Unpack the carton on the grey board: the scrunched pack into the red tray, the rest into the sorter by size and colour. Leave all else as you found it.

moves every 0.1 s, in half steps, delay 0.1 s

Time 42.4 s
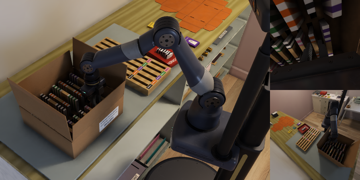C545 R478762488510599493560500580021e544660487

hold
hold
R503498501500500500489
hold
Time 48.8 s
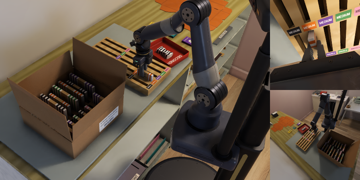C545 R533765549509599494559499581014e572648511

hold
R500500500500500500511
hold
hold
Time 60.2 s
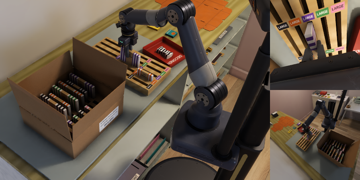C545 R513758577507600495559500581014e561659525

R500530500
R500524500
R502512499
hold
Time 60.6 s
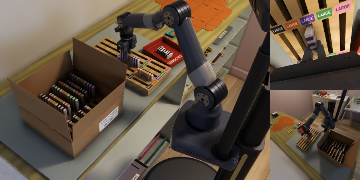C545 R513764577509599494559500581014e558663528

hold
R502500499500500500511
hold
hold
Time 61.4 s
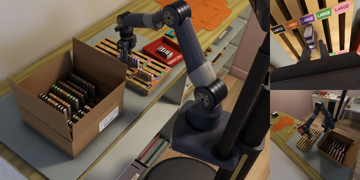C545 R513762577509599494559500581025e558663528

R497410484
R488406466
R477416442
R471428425
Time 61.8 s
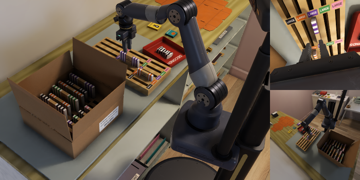C545 R511743572509599494559500581025e562657522

R470432421
R470432421
R471434423
R469434424
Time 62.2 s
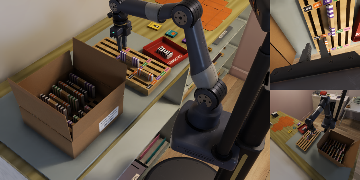C545 R504728554509599494559499581025e565651511

R468430420498502501500
R469432420
R470434421
R467436418
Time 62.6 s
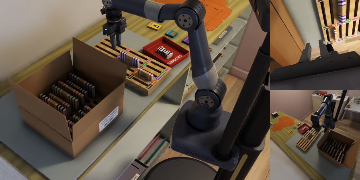C545 R497714537509599494560500580025e566648503

R466442415
R467456412
R467470406
R466498404
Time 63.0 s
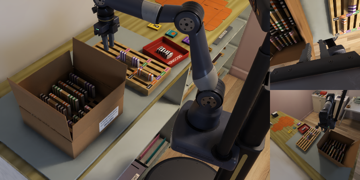C545 R489702518509599494560499580025e564648496

R467532414499500498500
R470560426
R474580439
R479590452
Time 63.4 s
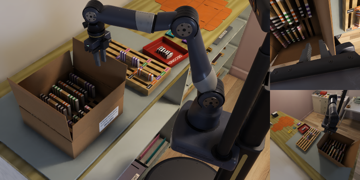C545 R482711500511599494560499580025e560649491

R481594458
R482596462
R482598460
R482596462
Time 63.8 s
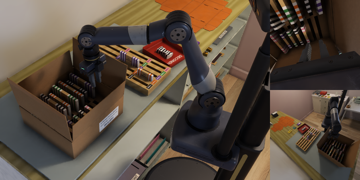C545 R478733490511599494560499580025e554653488

R480594462
R482582468
R488564477
R493540486
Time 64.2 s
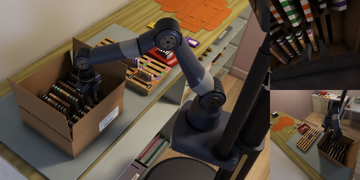C545 R473752482511599494560499580025e545659485

R498514494
hold
hold
hold
hold
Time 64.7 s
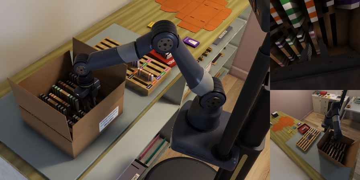C545 R472756481510599493560499580025e542661484

R503498503
hold
R501498504
hold
R503498501
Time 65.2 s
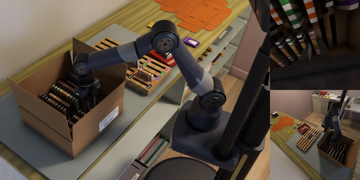C545 R472756481510599493560499580025e542661484

R504502501
R504520501
R504538501
R503544501
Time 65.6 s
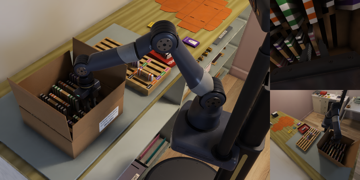C545 R472759481510599493560499580025e542661484

R503540501500500500485
R502522499
R501508497
R502500499
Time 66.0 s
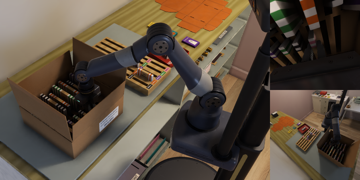C545 R472766481510599493560499580014e539664484

hold
R503500501500500500496
R503500501500500500505
hold
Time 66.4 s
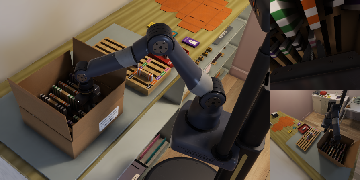C545 R472766481511599493560499580014e538664484

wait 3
R503476501
R503446501
R506416506501502502500
R514402514
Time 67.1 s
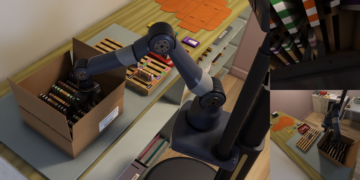C545 R472761481511599493560499580014e540662484

R519398523501500502500
R521396531
R525396534501500502500
R525400534503500501500
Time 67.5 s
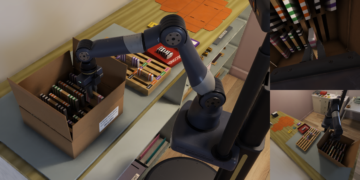C545 R475739485509599494560499580014e550655486

R525400534503500501500
R525398534
R527402533501500502500
R527404533
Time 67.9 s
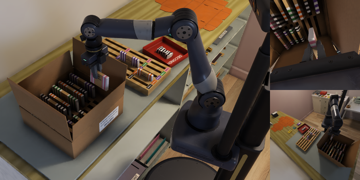C545 R480716493508600495560499580014e559649487

R531404540501500502500
R537410546
R551430554503500501500
R565452564
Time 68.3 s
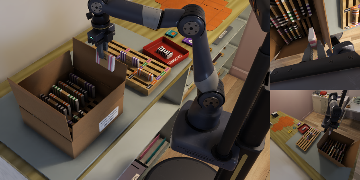C545 R487696501506600495560500580014e566646490

R571486570
R573514574
R573532574
R570540573503500501500
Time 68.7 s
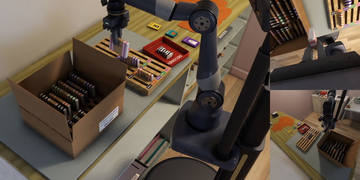C545 R501692516506600496560500580014e577643492

R565548570503498503500
R563552571
R563552569503500501500
R562552567
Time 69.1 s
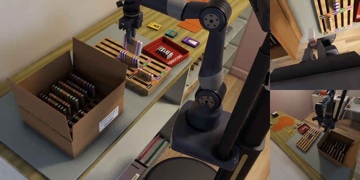C545 R516703532504600497560500580014e586641492

R562552567503500501500
R563552571503500503500
R563552571
R563552569503500501500
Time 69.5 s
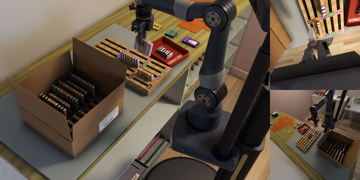C545 R529714547502600498560500580014e590640493

R563554569503500501500
R562552567
R560558568503500501500
R556562563
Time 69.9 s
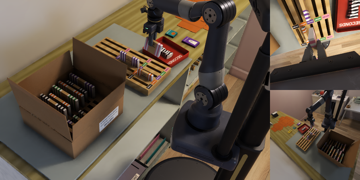C545 R542726562501600499560500580014e590641499

R542574547503500501500
R528586531
R514578516
R505556507
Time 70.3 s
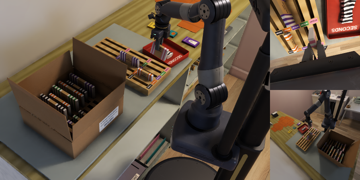C545 R552743573500600500560500580014e588643508

R501528502
R500508500
hold
hold
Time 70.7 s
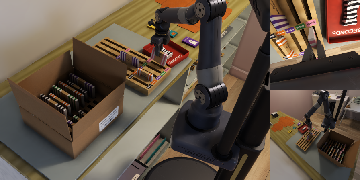C545 R552751574500600501560499580014e586645512

hold
hold
R499500498
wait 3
R504508501502500499500
R505518502504500499500
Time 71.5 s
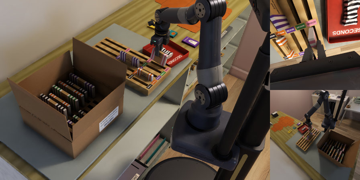C545 R552751574500600501560499580014e586645512

R504520501
R502518499
R505514496499500498500
R507514495497500497500
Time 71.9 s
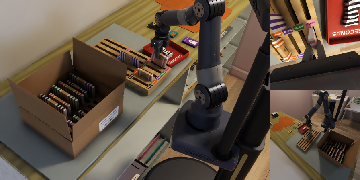C545 R553755574500600503560498580014e585646513

R502516499493500492500
R499522503488500485500
R496530501490500484500
R497534499494500489500
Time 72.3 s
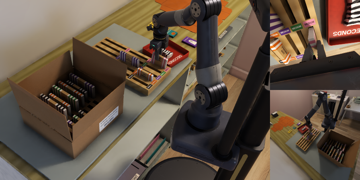C545 R553758574507600498560498580014e582648518

R499530498
R500522500
R500512500
hold
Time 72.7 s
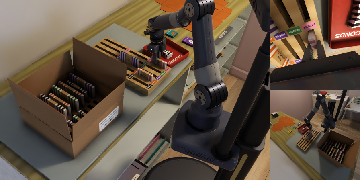C545 R552765574511599495560497580014e578651522

hold
R502500499498500501511
hold
hold
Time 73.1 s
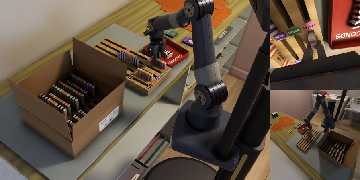C545 R552765574511599495560498580020e578651523

hold
R500486500
R500462500
R494436494
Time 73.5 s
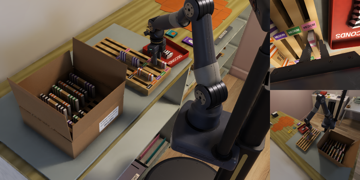C545 R552764574511599494560498580025e578651523

R484418480
R470418462
R453428445
R443440433500500500500
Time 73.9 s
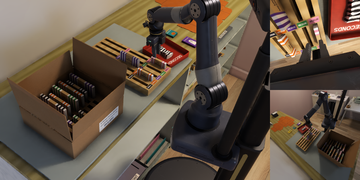C545 R549748570511599495560498580025e582646513

R442442431
R442442431
R444442433
R442442431
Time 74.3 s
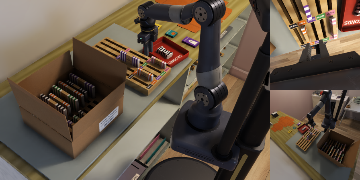C545 R536736555511599495560497580025e583643503

R443442433
R442442431
R442442431
R443442433
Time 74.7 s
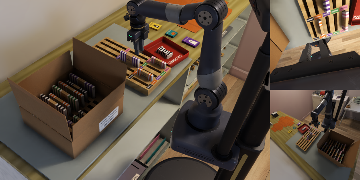C545 R523723540511599495559497580025e583642496

R443442433
R442444431
R442448431
R439454430
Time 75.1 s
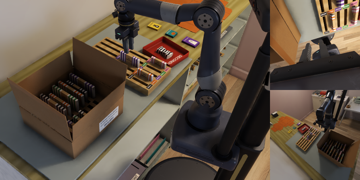C545 R510710525511599495559497580025e580642493

R436460427
R434478426
R431502425
R438530433
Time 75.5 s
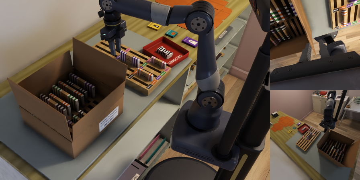C545 R496702509511599495559497580025e571645491

R446554436499502503500
R455570446
R459582451
R463586456
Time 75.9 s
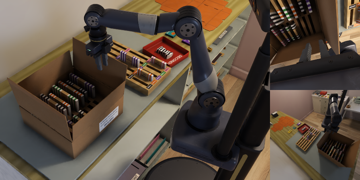C545 R484712495511599495560498580025e561649488

R466588457
R468590456
R468590458
R466590459
